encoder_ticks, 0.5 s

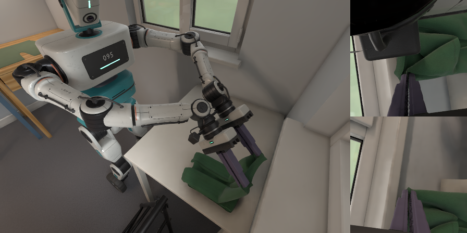R joints 87 -2 -96 46 -146 66 162, 782 -75 1011, 80 -27 -54, -56 0 -83, 5. L joints 93 15 -106 62 50 -38 -20, 783 54 1011, 82 -18 -55, -56 0 -83, 4. Torso joints 376. Base. Camera 734 -354 1507, -41 57 -72, 82 58 -1
3036,2028,961,2567,393,2805,3890,5,3107,2213,845,2756,2622,1621,1818,4,376,0,0,2048

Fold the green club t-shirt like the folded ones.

3043,2025,965,2560,398,2805,3881,0,3115,2213,849,2754,2634,1617,1806,0,376,0,0,2048
